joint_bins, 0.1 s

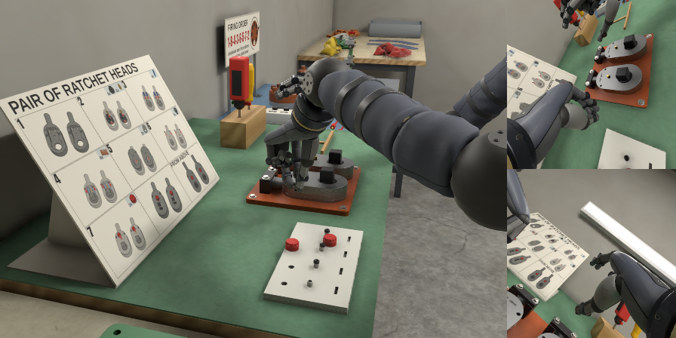R joints 29 28 -50 120 -35 -45 59, 581 -34 146, 85 20 -48, 43 25 87, 87, tips 15 -4 124, 23 97 125, 6 97 125, -10 40 66, -21 39 60. L joints 71 55 -71 110 78 -60 5, 526 168 79, 0 1 -100, -67 74 1, 1, tips 15 -40 125, 24 -55 125, 6 -56 125, -10 -40 63, -22 -39 57. Torso joints 681. Base. Camera 366 967 422, 27 -89 -37, -96 -29 0

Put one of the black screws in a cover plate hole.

128 128 128 128 128 128 128 231 128 128 128 128 128 128 128 128 128 128 128 128 128 128 128 129 115 126 126 111 123 152 0 128 128 128 128 128 128 128 128 128 128 128 128 128 128 128 128 128 128 128
